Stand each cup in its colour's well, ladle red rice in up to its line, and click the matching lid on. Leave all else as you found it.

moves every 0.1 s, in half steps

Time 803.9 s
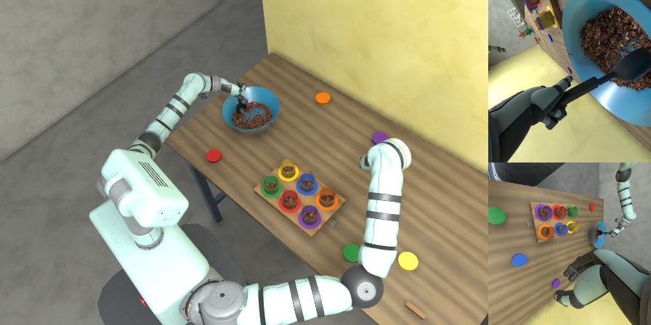C556 R560737396559577524425541553026t513520604i517559605m504559605e532724313 L462781525560537571425495566000t555419566i519466551m504465546e374772454

L500504456498472499500
L506500455497468497500
L515498460497466495500e503534471
L521496468497468495500
L526496478494474492500
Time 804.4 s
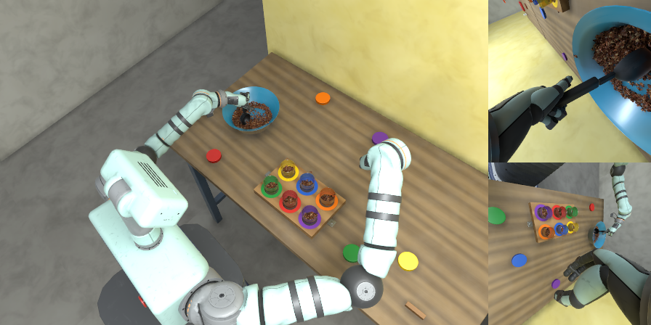C556 R560737395559577524425541553026t513520604i517559605m504559605e531724313 L464782515538538585409498542000t555419566i519466551m504465546e371781446

L531496484492482491500
L532498493490494487500
L527498502487502481500
L515496507482506477500
L505490512479506475500
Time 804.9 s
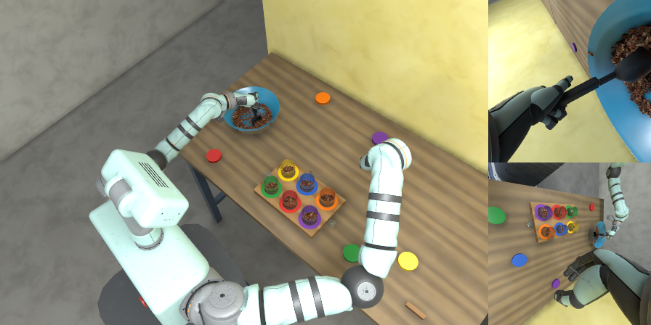C556 R560737395559577524425541553026t513520604i517559605m504559605e532724313 L472782515539542582408516536000t555420566i519466551m504465546e378783445

L499478510481504476500
L500468500487502481500
L508456491500500497500
L517446486513500513500
L523446482524500528500e533480517
